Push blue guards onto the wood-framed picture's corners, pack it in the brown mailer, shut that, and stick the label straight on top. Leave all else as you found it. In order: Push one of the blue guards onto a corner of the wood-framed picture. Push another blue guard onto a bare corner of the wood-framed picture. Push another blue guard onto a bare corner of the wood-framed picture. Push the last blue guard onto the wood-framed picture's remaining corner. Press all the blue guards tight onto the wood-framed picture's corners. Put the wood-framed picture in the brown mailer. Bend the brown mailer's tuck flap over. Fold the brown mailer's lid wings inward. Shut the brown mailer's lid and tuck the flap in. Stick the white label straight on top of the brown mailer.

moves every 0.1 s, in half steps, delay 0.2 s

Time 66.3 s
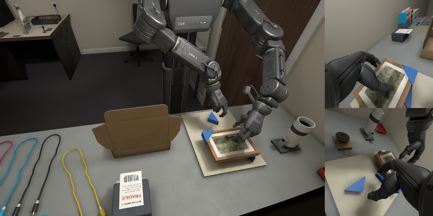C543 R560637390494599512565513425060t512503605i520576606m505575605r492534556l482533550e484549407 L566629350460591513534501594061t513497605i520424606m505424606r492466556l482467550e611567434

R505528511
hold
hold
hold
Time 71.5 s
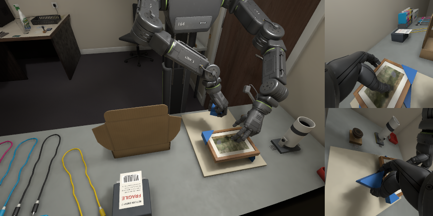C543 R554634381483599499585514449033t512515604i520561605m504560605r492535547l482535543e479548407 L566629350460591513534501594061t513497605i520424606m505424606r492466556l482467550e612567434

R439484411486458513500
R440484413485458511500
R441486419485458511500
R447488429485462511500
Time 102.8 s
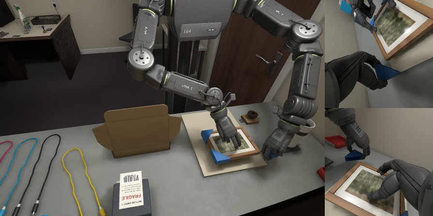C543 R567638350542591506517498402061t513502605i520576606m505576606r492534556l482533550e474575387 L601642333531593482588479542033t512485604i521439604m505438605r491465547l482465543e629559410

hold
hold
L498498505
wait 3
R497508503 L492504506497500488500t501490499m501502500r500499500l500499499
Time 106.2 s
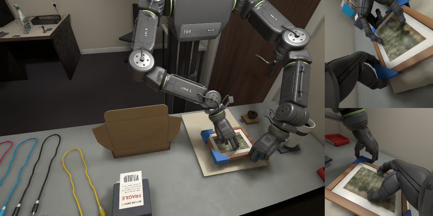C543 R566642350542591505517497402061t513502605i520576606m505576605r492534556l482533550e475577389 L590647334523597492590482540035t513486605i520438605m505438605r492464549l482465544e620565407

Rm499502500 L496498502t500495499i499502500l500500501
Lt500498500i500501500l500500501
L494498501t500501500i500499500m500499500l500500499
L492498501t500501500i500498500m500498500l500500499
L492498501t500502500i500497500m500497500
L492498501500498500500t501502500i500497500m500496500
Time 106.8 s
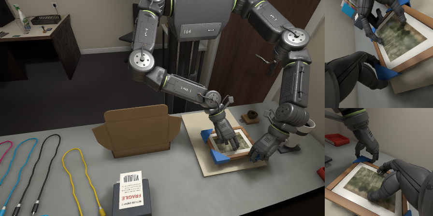C543 R566642350542591505517497402061t513502605i520576606m505576605r492534556l482533550e475577389 L589647333523597492590482540038t512488605i521438605m505438605r492464549l482465544e619565407

Rm499502501 L493498494499484498500t501504500i500494500m500494500r500500501l500500501
L497498488498468496500t501509499i500489500m500489500r500502503l501502502
L503498481498456494500t501512499i499487500m500488500r500501504l500501502e480480485
L508498479498452494500t501502500i499502501m500504500r500501505l501501505
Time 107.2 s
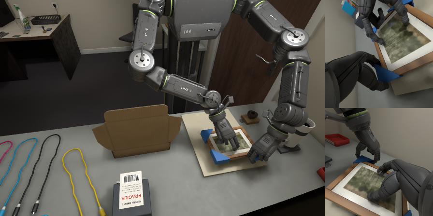C543 R566642350542591505517497402061t513502605i520576606m505576605r492534556l482533550e475577389 L589647332524597494586482547050t512494605i521432605m505431605r492465550l482466545e618564406

R499504503 L514498487498460494500t500493500i499507500m500506500
L516498497498468496500t500496500i500502500m500501500
L516496506498476496500t500499500m500502500
L513498510499478498500t500497501i500502500
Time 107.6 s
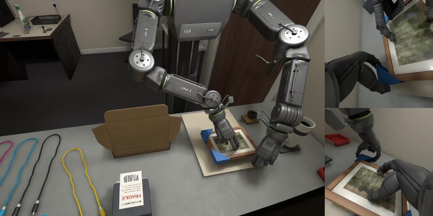C543 R566642350542591505517497402061t513502605i520576606m505576605r492534556l482533550e475577389 L591647330528596500571480567055t512497604i520428605m505431605r492466555l482467549e616560404

L510496509499478498500t500493500i500506500m500506499r500500498l500500499
L508498509499480498500l500500498
L498498516499486498500r500500497
L491498524i499507500l500500498e509490500
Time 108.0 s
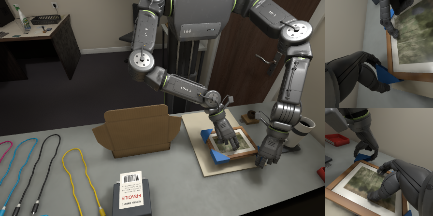C543 R566642350542591505517497402061t513502605i520576606m505576605r492534556l482533550e475577389 L593646331529596503561479576052t512495604i520428605m505434605r492466554l482467549e618557404

L487498530t501494500m500502500r500500498l500500498e514494503
L489498529t502493500m500503500r500500498e518498507
L490498526t502493500i500502500m500505500r500500498l500499498e516500506
L491498524t502493500i500502500r500499498e514502507
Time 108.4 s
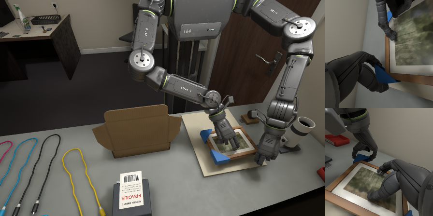C543 R566642350542591505517497402061t513502605i520576606m505575605r492534556l482533550e475577389 L592646335529596503559479578046t511492604i520434605m505434605r492466552l482467546e620555404

L491498519m500505500e511508506
Rm500503501 L492500512e507510506
Rm500504501 L492500506e502512504
L491498504e498514501
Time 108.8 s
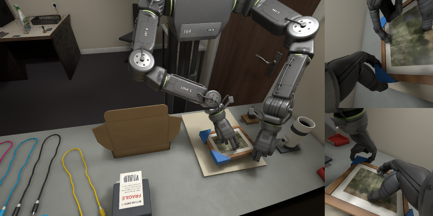C543 R566642350542591505517497402061t513502605i520576606m505575605r492534556l482533550e475577389 L591646338529596503559479578043t510491604i520436605m505435605r492465550l482466545e623555406

L492498501
Rm500504501
L503498497t504495500i500499500m501501499r500500501l500500501
L508498494t504496500i500497500m501498500r500500503
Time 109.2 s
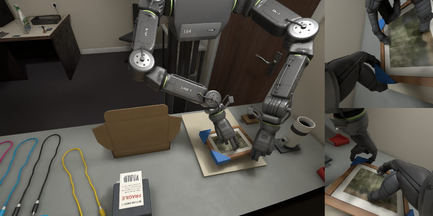C543 R566642350542591505517497402061t513502605i520576606m505576605r492534556l482533550e475577389 L590646338529596503559479578043t509492604i520436605m504436606r492465550l482466545e623556406

Lt504498500i500496500m501496500l501502503
L506498498i499496500m500496500r500500503l501502503
Rm499502501 Li499496500m500497500
Li499496500m500497500r500500502
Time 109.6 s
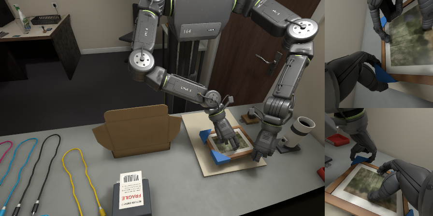C543 R566642350542591505517497402062t513502605i520576606m506577605r492534556l482533550e475577389 L591646337529596504559479578046t511491604i520434605m505433605r492465553l482467548e623557406

Lt503498501l500500501
hold
Lt502498501m501500500r500501501
Rm499501500 Lt502499500i499497500m501499500l500500501
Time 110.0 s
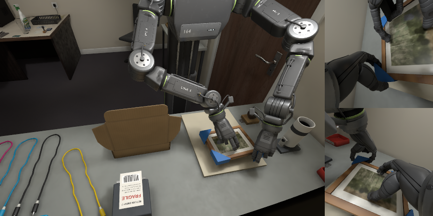C543 R566642350542591505517497402062t513502605i520576606m506577606r492534556l482533550e475577389 L591646337529596504559479578048t513491605i520431605m505430605r492465555l482468549e623557406

Lt501500500i499496500m501498500
L494498502
L493498503t501504499i499493499m501496499
Rm498501501 Lt501503499i499495499m501498499
L493500503t501507499i499491499m501494499
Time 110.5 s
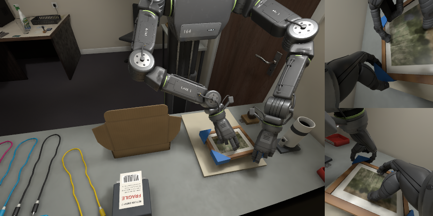C543 R566642350542591505517497402062t513502605i520576606m506577605r492534556l482533550e475577389 L591646337529596504559479578051t513492605i520429605m505427605r492466555l482468550e623557406

L493500503t499502500i499495500m501499500
L491500504500502500500t499505500i499490499m501494500
Lt499502501i499493500m501499501
Rm499500501 L493498503t499506500i498488499m501494500
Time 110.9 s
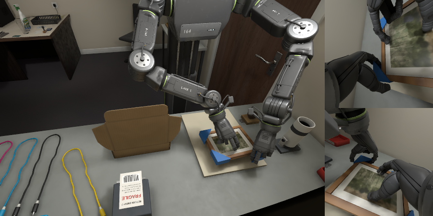C543 R566642350542591505517497402062t513502605i520576606m505577605r492534556l482533550e475577389 L590646337529596504559479578061t513496604i520424605m505422605r492466555l482468550e623557406

Rm499500500 L493498503t500503500m501499500
L493500503t500505500i498487498m501494500
Rm499499500 L493500503t500505500i499488497m502494500
L495500498i499489497
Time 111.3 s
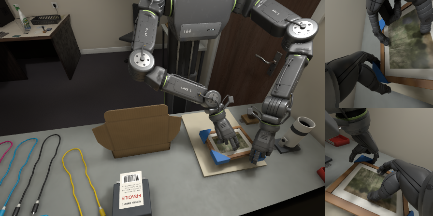C543 R566642350542591505517497402062t513502605i520576606m505577605r492534556l482533550e475577389 L589646338529596503560479578073t513501604i520417606m504416605r492466555l482468550e623557406

L500498491t500501500m503497500
L505498482t500498500i500502500m501501500
L511498476i501508502
Rm499499501 L514498477500498500500t500496500i501510502
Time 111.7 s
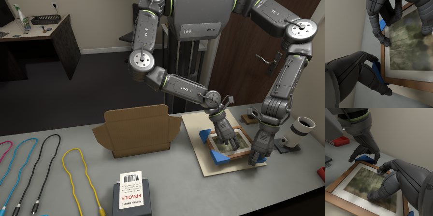C543 R566642350542591505517497402062t513502605i520576606m505577605r492534556l482533550e475577389 L589646336529596504560479577081t513505605i519408603m507410605r492466555l482468550e621557405

L517500484500496500500t500495501i500505502m499504501r500500499
Rm499498501 L517500493500494500500t500494501i500504501m499505501r500500498l500499498
L516500497t500494501m500505501r500500497l501500498
L515498500499494498500t500496500m500503500l501500498
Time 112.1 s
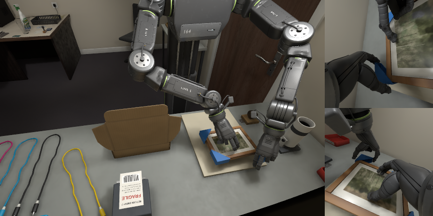C543 R566642350542591505517497402062t513502605i520576606m505577605r492534556l482533550e475577389 L591646332529596504558479578072t513499605i520417606m505414605r492466555l482468550e620559405

L516498502t500503499i500500499r500500502l500500502
Rm500498501 L514498503500496500500t500501499i500505500m500506500
L512498503500496500500t500499499i500510500m500511500
L509500505i500505500m500511500
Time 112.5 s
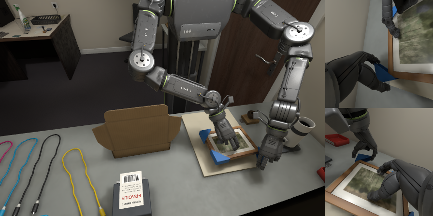C543 R566642350542591505517497402062t513502605i520576606m505577605r492534556l482533550e475577389 L594646332529596505556479580067t513498605i520420605m505417605r492466555l482467550e621559406

Lt500496500i500503500m500505500
Rm499498500 L502498504t500499500i500499500m500500499
Lt500494500i500503500m500502499r500500499l500500498
Lt500494500r500500497
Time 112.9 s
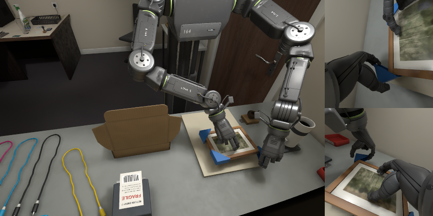C543 R566642349542591505517497402062t513502605i520576606m506576606r492534556l482533550e475577389 L595646332529596505555479581056t513494605i520426606m505426605r492466556l482467550e621559406

Lt500494500m500503500
Lt500495500i500503500m500504500l501500498
Lt500495500i500503500m500504500r500500498
Li500504500m500504500r500500498l501500498
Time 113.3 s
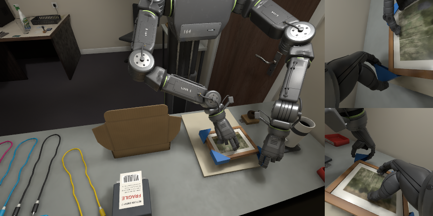C543 R566642349542591505517497402062t513502605i520576606m506576605r492534556l482533550e475577389 L595646332529596506555479581048t513489605i520429606m505429605r492466553l482467548e621559406

Rm498497501 Lt500496500i500504500m500504500r500500498
Lr500499498l500499499
hold
Lt500498500r499499500
